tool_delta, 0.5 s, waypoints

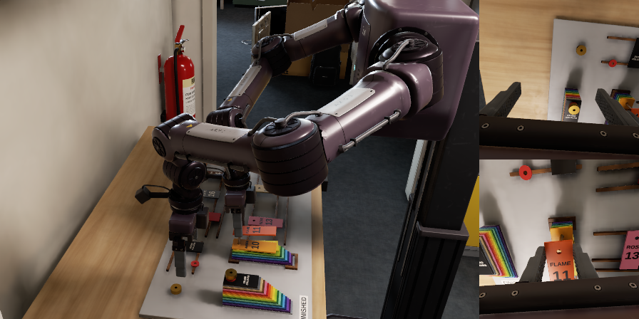R 22 781 995, 9 99 -11, 12 10 99, 39. L -93 698 801, 0 100 0, 12 0 99, 110. Base. Camera 1632, 1 50 86, 100 -3 0

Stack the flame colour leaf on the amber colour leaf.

R501500504500500500494 L500500500 B500500500
